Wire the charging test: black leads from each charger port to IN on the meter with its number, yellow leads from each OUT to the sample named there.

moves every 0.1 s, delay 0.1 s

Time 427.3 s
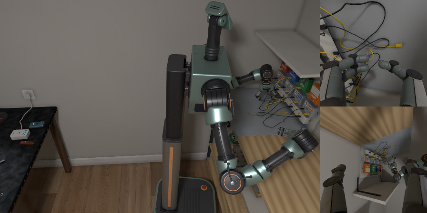C536 R660700464537558573411500546126t500425646i512574647m488574647e570705406 L676741592524597508403524500018t500518629i512483631m488483631e592720604

L486514501494460500500
L486514501494459501500
L486513502494459502500
L486513502493458502500
L488513502493460502500
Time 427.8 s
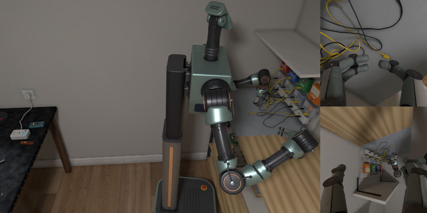C536 R660700464537558573411500546126t500425646i512574647m488574647e570705406 L669749593515598512428518433018t500518629i512483631m488483631e588721601

L488513502493459502500
L488512502493459502500
L489512502492460502500
L491510501492465502500
L493510501493471503500
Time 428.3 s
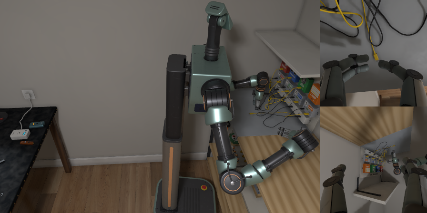C536 R660700464537558573411500546126t500425646i512574647m488574647e570705406 L663756593504600505490505401018t500518629i512483631m488483631e586720606

L495513501495480503500
L497515501498488504500
L498510501499495503500
hold
hold
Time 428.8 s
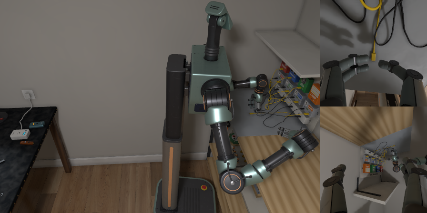C536 R660700464537558573411500546126t500425646i512574647m488574647e570705406 L661762593498600500516500401018t500518629i512483631m488483631e586720607

hold
hold
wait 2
L499508500500500499500
L499516500
L498521500500500499500
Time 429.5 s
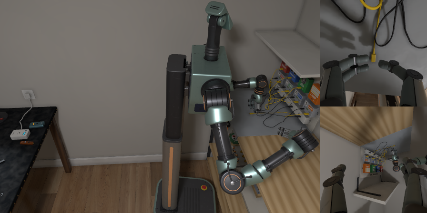C536 R660700464537558573411500546126t500425646i512574647m488574647e570705406 L661765593499600500516500401018t500518629i512483631m488483631e585721606

L499519500
L499515500
L499510500
hold
L498502500
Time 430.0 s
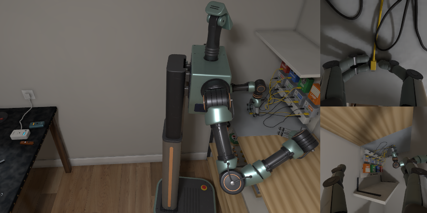C536 R660700464537558573411500546126t500425646i512574647m488574647e570705406 L661772593500600500516500401018t500518629i512483630m488483630e583721604

hold
L499502500500500500500
hold
Lt500500501
Li500500501
hold
L499503500t500496501i500504501m500504501
Li500505500
Lt500496500i500505500m500505500
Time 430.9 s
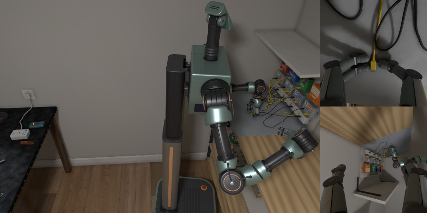C536 R660700464537558573411500546126t500425646i512574647m488574647e571705406 L661772593500600500516500401012t500515629i512486630m488486630e583722604

Lt500497500i500505500m500505500
L498503501i500504500
Lt500502501i500504501m500499501
L498503501500500500500t500501500i500499500m500500501
Lt500493496i500505497m500506497
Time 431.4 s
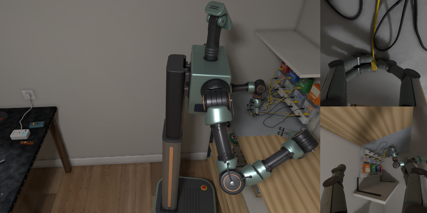C536 R660700464537558573411500546126t500425646i512574647m488574647e571705406 L661772593500600500516500401007t500514629i512491630m488489630e583722604

Lt500486492i500511494m500512494
Lt500481488i500515491m500515491
hold
Lm500516491
L498502500m500517491
Lt500482487
hold
L498500500
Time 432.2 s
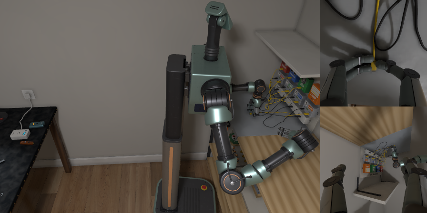C536 R660700464537558573411500546126t500425646i512574647m488574647e571705406 L661772593500600500516500401005t500512628i512492629m488489630e583722604

L498491500500502500500
L499479499501506500500
L505469498505516499500t500481487i500515491m500518490
L511466496509526497500
L515468494510534496500
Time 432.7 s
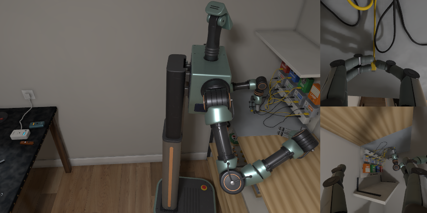C536 R660700464537558573411500546126t500425646i512574647m488574647e570705406 L664762593502600506495506400004t500512629i512492630m488489631e586722601

L517472493510539496500
L516475492510541497500
L514479492509540497500
L514480491507541497500
L513482490507540498500t500480485i500516489m500519488
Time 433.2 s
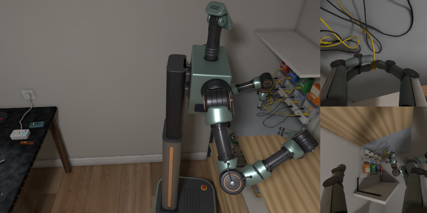C536 R660700464537558573411500546126t500425646i512574647m488574647e570705406 L672749589517597515432523430004t500512629i512492630m488489631e590723592

L513482489506540497500
L513482488506541497500
L513482489505540498500
L513482488505539500500
L513482488506539501500
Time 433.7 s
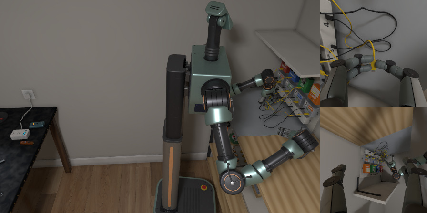C536 R660700464537558573411500546126t500425646i512574647m488574647e570705406 L680740582529595508405530493004t500512629i512492631m488489631e594722590

L513482486507539501500
L513482485509539500500
L512482484510537499500
L513482483511537498500
L514482483512537497500
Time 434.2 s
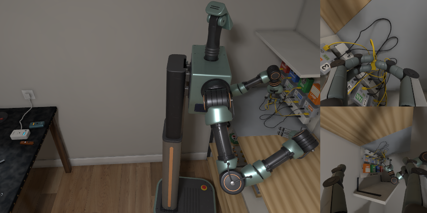C536 R660700464537558573411500546126t500425646i512574647m488574647e570705406 L688731574533594502423525559004t500512629i512492631m488489631e603720582

L516484483513537496500
L518484482514537495500
L520484480516536493500
L525485480516534493500
L539488483514528494500
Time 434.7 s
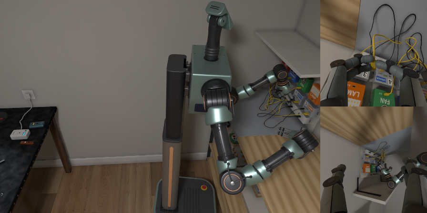C536 R660700464537558573411500546126t500425646i512574647m488574647e570705406 L698723564543590502477509597004t500512629i512492631m488489631e609716569

L551492490510519496500
L553496497505510497500
L545499503
L532500505500499499500
L520499504
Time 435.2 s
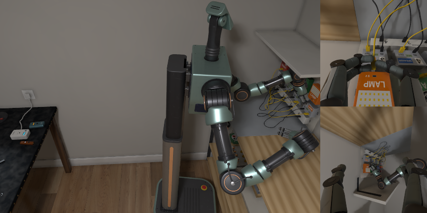C536 R660700464537558573411500546126t500425646i512574647m488574647e570705405 L722722562546589503495500600004t500512629i512492631m488489631e624705569

L509499503
L502499502499499500500
hold
L499499501
hold
hold
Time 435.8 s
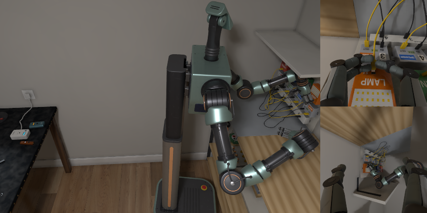C536 R660700464537558573411500546126t500425646i512574647m488574647e570705405 L725722563546589503493500600004t500512629i512492631m488489631e626703569

hold
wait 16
L501499501500501500500
L503499502500502500500
L504499502
L504500502
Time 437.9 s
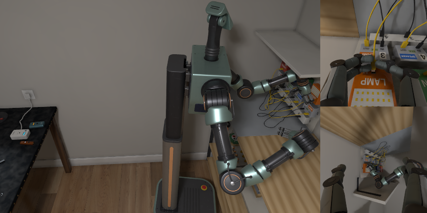C536 R660700464537558573411500546126t500425646i512574647m488574647e570705405 L726722563546589502495500600004t500512629i512492631m488489631e627702570

L504499501
L503498501
L503498501
L503499501
L502498501
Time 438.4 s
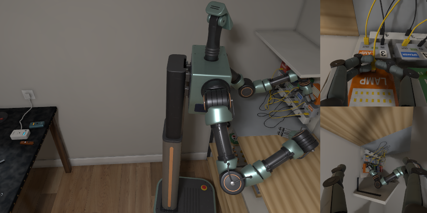C536 R660700464537558573411500546126t500425646i512574647m488574647e570705405 L728722563546589502495500600004t500512629i512492631m488489631e629701570

L502496501
L502495501
L502493501
L502492501
L503491501
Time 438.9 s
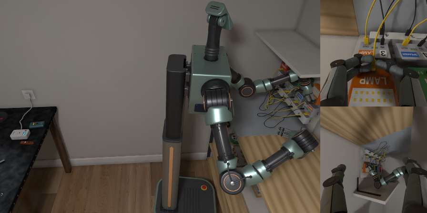C536 R660700464537558573411500546126t500425646i512574647m488574647e570705405 L728721563545589502495500600004t500512629i512492631m488489631e629700570

hold
hold
hold
L503493501
L504492501
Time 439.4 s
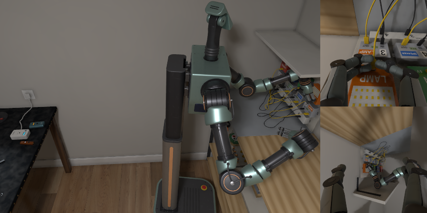C536 R660700464537558573411500546126t500425646i512574647m488574647e570705406 L728721563545589502495500600004t500512629i512492631m488489632e630700570

hold
L505492501
L506492501
L506492501
L506492501
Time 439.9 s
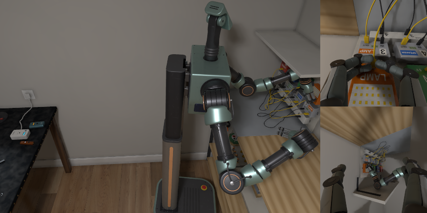C536 R660700464537558573411500546126t500425646i512574647m488574647e570705406 L728720563545590502495500600004t500512629i512492630m488489632e630699570

hold
hold
hold
L506492501
hold
L507491501
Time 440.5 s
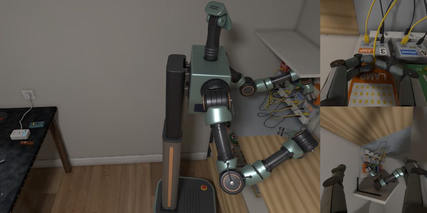C536 R660700464537558573411500546126t500425646i512574647m488574647e571705406 L729719563544590502495500600004t500512630i512492630m488489632e631699570

L507491501
hold
hold
hold
hold
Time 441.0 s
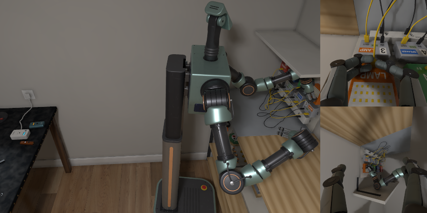C536 R660700464537558573411500546126t500425646i512574647m488574647e571705406 L729719563544590502495500600004t500512630i512492630m488489632e631698570

L508491501
L509491501
hold
L508492501
L505494501
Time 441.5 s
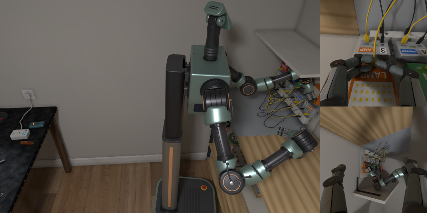C536 R659700464537558573411500546126t500425646i512574647m488574647e571705406 L729719563544590502495500600004t500512630i512492630m488489632e631698570

L502496501
Lt500485490i500510494m500513491
L502496501t500497497i500499499m500502496
Lt500505500i500492500m500495498
Lt500507501i500490501m500493499
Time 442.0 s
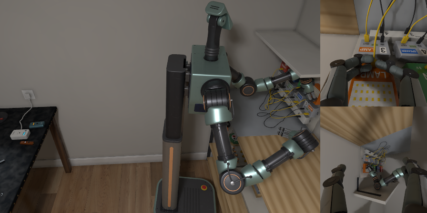C536 R660700464537558573411500546126t500425646i512574647m488574647e570705406 L729719563545589502495500600005t500512629i512492629m488489631e631699570

Lt500507501i500490502m500493500
Lt500503500i500490503m500497500
L501498500500500499500i500491504m500499500
L498500500i500497501
L487501500i500502500
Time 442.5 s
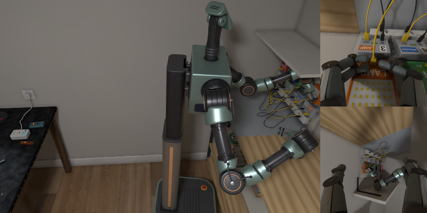C536 R660700464537558573411500546126t500425646i512574647m488574647e570705406 L730718563546589502495500600020t500518630i512480631m488483630e630699570

L474502499500499500500
L458504497500498499500
L448503496500499498500
L440502501500500496500i500501500
L436500508501500494500t500504500i500496500m500495500
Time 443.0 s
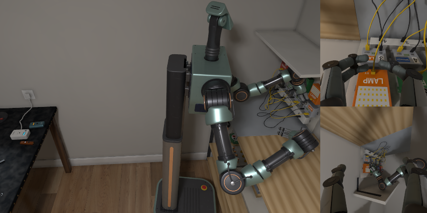C536 R660700464537558573411500546126t500425646i512574647m488574647e570705405 L712720562548587503494500600019t500518630i512482631m488483630e614713567

L434496516501499493500t500513500i500487500m500487500
L437490521501500493500t500517505i500480508m500480508
L445487521500500494500t500515507m500484508
L457487517500500496500t500509506
L469490513500500497500
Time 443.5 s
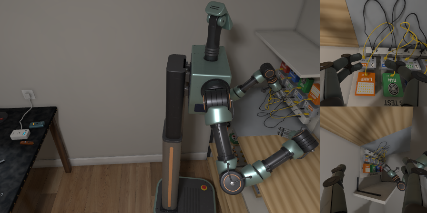C536 R660700464537558573411500546126t500425646i512574647m488574647e570705406 L682716570559581504493500600055t500536635i512464638m488464638e590724572

L479492509
L489495505
hold
Lt500501500
hold
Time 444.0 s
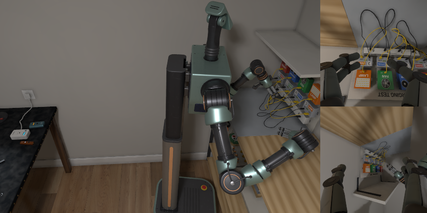C536 R660700464537558573411500546126t500425646i512574647m488574647e571705406 L674713573560580504494500600058t500538637i512462639m488463638e587725577

hold
hold
hold
hold
hold
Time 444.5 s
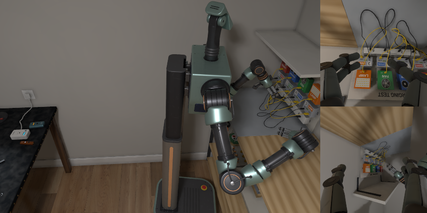C536 R660700464537558573411500546126t500425646i512574647m488574647e570705406 L674713572560580504494500600059t500539637i512462639m488463638e587725577

hold
hold
hold
hold
hold
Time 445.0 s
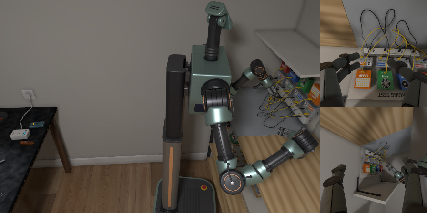C536 R660700464537558573411500546126t500425646i512574647m488574647e570705406 L675713572560580504494500600059t500539637i512462639m488463638e587725577

done
